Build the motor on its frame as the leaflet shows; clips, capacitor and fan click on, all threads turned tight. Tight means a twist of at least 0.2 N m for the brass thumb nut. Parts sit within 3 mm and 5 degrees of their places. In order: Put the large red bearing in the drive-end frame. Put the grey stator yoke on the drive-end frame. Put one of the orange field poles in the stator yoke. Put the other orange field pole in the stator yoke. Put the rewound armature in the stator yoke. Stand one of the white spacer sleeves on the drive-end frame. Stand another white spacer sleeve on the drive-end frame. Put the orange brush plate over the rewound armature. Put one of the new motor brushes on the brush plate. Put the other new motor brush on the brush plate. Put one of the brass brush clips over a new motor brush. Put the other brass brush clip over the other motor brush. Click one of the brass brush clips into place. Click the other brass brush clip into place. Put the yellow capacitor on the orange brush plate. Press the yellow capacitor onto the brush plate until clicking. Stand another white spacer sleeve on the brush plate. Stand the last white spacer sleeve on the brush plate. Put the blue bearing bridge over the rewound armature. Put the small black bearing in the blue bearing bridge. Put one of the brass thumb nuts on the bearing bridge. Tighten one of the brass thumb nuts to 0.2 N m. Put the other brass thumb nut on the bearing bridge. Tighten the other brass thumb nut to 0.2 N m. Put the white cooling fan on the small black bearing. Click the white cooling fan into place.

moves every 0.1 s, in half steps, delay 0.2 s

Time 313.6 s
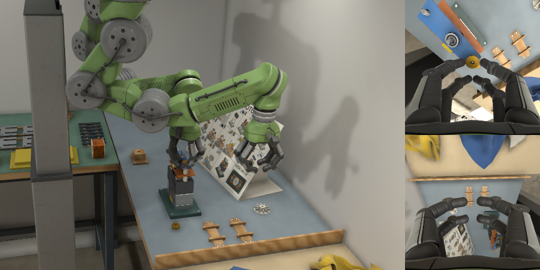C525 R548656544500600500405500470014t518485631i518515631m482515631r482485630e476619547 L498677586500600499590500456034t519525646i518476646m482485646r482515646e440633635

L497500500t500497501i500503500m500496500
Lr500502500
Lm500499500
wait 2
R498498523500498500500 L497480500
R498498546500496500500e504510508 L498458503
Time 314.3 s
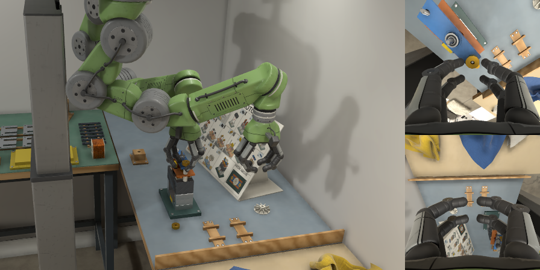C525 R548656544500600500405500470014t518485631i518515631m482515631r482485630e476619547 L498677586500600499590500456030t519523647i518477647m482477647r482523647e440633635

R498498573500494500500 L503440517
R499498592500494500500 L507436538
R500498604500494500500 L515448563
R499498609501492498500 L524466585
R498498610501492498500 L529484596e491488518
